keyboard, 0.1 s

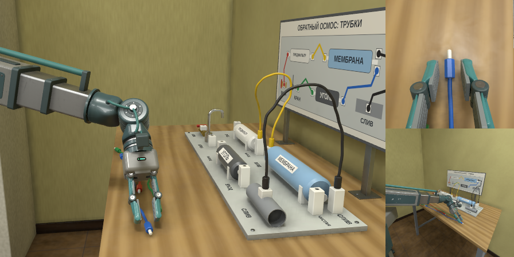R -89 338 701, 19 72 -66, -96 0 -28, 27. Base. Camera 1209, 0 22 97, 100 -1 0

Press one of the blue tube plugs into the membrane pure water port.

> a1 f2
